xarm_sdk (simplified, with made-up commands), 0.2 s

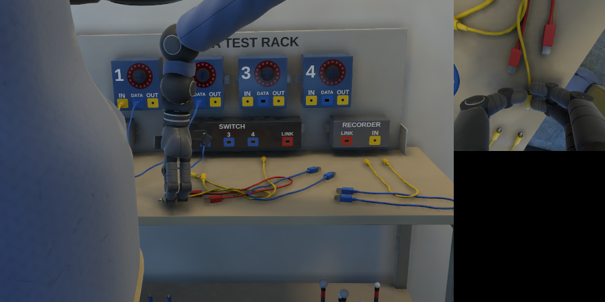R 663 -219 815, -6 10 -99, -97 -23 3, 3, tips 0 -15 160, 15 9 161, -15 12 162. Camera -501 -284 1294, 95 -5 -30, -6 -100 -3
arm.set_servo_cartesian([662.7, -218.9, 814.8, 178.3, 6.4, -76.7])
arm.set_gripper_position(14)
arm.move_thumb(0.0, -14.6, 159.8)
arm.move_index(15.2, 8.7, 160.6)
arm.move_middle(-15.2, 12.1, 161.7)

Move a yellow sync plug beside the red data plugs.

arm.set_servo_cartesian([663.4, -219.6, 814.5, 178.3, 6.4, -76.8])
arm.set_gripper_position(0)
arm.move_thumb(0.0, 5.4, 145.8)
arm.move_index(15.2, -6.0, 151.4)
arm.move_middle(-15.2, -6.4, 150.7)
